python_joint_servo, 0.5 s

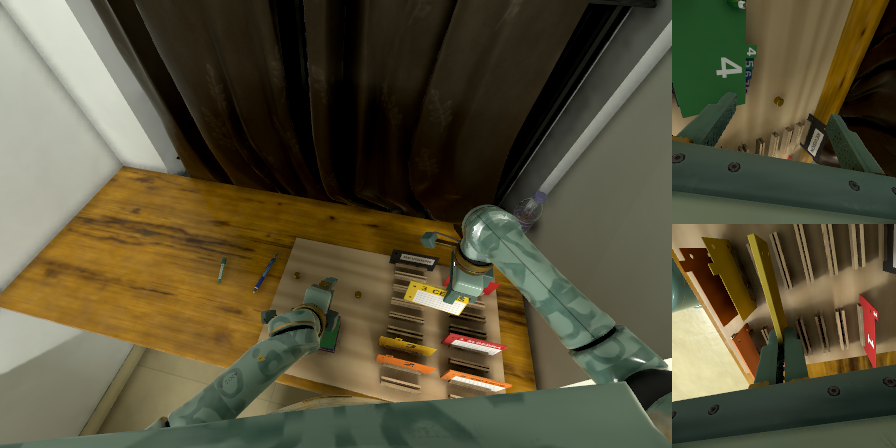R joints 10 32 -23 102 84 -127 5, 336 -274 930, -13 6 -99, 91 -39 -14, 4. L joints 4 9 -50 92 5 -60 -41, 366 -9 874, 56 -29 -78, 71 -31 63, 97. Torso joints 511. Base. Camera 96 -6 1540, 60 -5 -80, -9 -100 0
right.servo_j([0.170, 0.560, -0.395, 1.787, 1.471, -2.211, 0.081])
right.gripper.move(0.004)
left.servo_j([0.069, 0.153, -0.876, 1.602, 0.092, -1.048, -0.717])
left.gripper.move(0.097)
torso.move(0.511)
base.move(0.000, 0.000, 0.000)

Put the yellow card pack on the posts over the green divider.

right.servo_j([0.385, 0.343, -0.535, 1.557, 1.550, -2.320, 0.308])
right.gripper.move(0.000)
left.servo_j([-0.025, 0.111, -0.874, 1.539, -0.545, -0.584, -0.551])
